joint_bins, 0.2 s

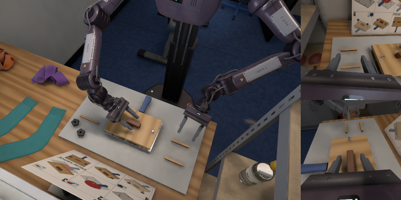R joints 53 24 -69 49 -56 24 -166, 563 -36 90, 1 79 -61, 100 -1 0, 55. L joints 41 63 -88 109 14 -37 -106, 535 213 128, 79 -13 -59, -16 -99 0, 60. Torso joints 891. Base. Camera 902 170 910, -50 -19 -84, -40 92 3

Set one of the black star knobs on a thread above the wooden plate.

124 144 133 152 138 121 146 127 128 128 128 128 128 128 128 138 128 128 128 128
